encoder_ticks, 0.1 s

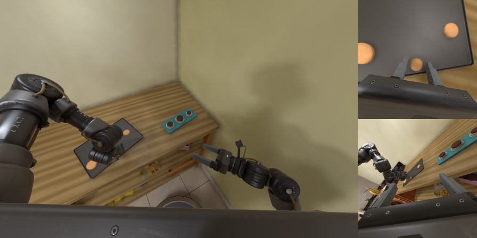R joints -13 18 3 139 -61 -12 -104, 353 -90 156, 48 86 -17, 66 -48 -57, 110. L joints 89 31 -141 132 -73 -56 47, 398 351 21, 42 25 -87, 51 -86 0, 45. Torso joints 817. Base. Camera 127 2 648, 64 1 -77, 2 -100 0
1902,2258,2081,3628,1348,1914,870,110,3059,2406,446,3552,1222,1414,2580,45,817,0,0,2048

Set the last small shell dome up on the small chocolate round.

1902,2258,2081,3628,1348,1914,870,110,3058,2412,447,3553,1227,1411,2572,45,817,0,0,2048
